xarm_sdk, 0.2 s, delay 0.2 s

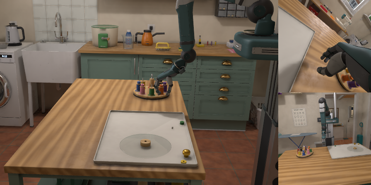R 471 -78 960, 1 -1 -100, 98 -21 1, 27, tips 15 26 124, 24 68 125, 6 68 125. Base. Camera 399 1516 1469, 12 -94 -31, -99 -13 2
arm.set_servo_cartesian([471.1, -77.8, 960.5, 179.4, 0.3, 77.7])
arm.set_gripper_position(242)
arm.move_thumb(15.2, 25.5, 124.1)
arm.move_index(24.0, 67.6, 125.3)
arm.move_middle(6.2, 68.0, 124.9)
base.move(0.0, 0.0, 0.0)

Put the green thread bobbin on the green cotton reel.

arm.set_servo_cartesian([417.5, 15.1, 943.0, 179.5, -0.3, 89.6])
arm.move_thumb(15.2, 25.0, 124.0)
arm.move_index(24.1, 67.7, 125.3)
arm.move_middle(6.2, 67.9, 124.9)
